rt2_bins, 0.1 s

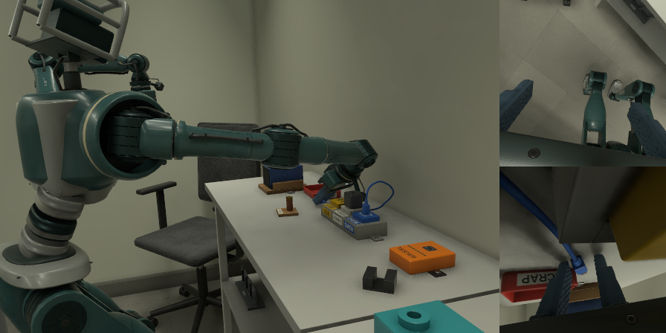R 612 -260 19, 3 70 -71, -100 5 1, 28. L 347 273 243, 0 0 -100, 0 -100 0, 110. Base. Camera -327 -1000 364, 65 73 -20, 74 -67 -6

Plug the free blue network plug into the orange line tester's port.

0 128 128 128 128 128 128 191 128 128 128 128 128 128 0 128 128 128
